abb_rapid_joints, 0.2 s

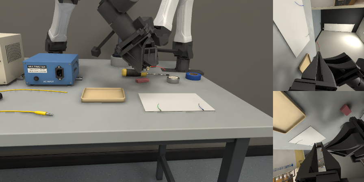R joints 39 40 65 48 57 -26, 409 80 84, -4 66 -75, -95 20 22, 16. L joints 48 7 153 -49 128 -87, 406 125 93, 95 -14 -28, 24 -21 95, 2. Camera 989 62 214, -94 2 -33, 1 100 5
T_ROB_R: MoveAbsJ [39.0,39.5,65.3,47.7,57.3,-26.5], vmax, fine, tool0;
T_ROB_R: g_MoveTo 16.2;
T_ROB_L: MoveAbsJ [47.7,6.7,152.9,-49.1,127.6,-87.3], vmax, fine, tool0;
T_ROB_L: g_MoveTo 1.6;

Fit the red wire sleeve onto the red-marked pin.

T_ROB_R: g_MoveTo 12.0;
T_ROB_L: MoveAbsJ [47.7,6.8,152.9,-49.2,127.3,-87.4], vmax, fine, tool0;
T_ROB_L: g_MoveTo 0.0;
